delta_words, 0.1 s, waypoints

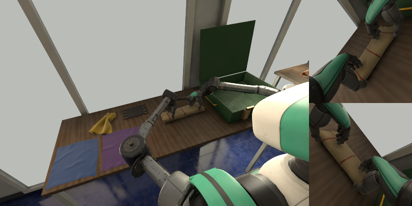R 215 645 721, 5 100 -8, -62 9 78, 47, tips 15 16 125, 21 78 125, 4 78 125, -12 78 122, -28 82 109. L 65 646 665, -1 99 -10, -8 -10 -99, 47, tips 15 -16 124, 21 -78 126, 4 -78 125, -13 -78 122, -27 -81 110. Base. Camera 700, -5 63 77, 100 8 0

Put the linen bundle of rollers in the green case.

R right 1 away 3 tipaway 1 cw 1 open 31t500482500i500517500m500517500r500517500l500512498 L left 2 away 3 tipaway 1 ccw 1 open 31t500518500i500483500m500483500r500483500l500488498 B500500500
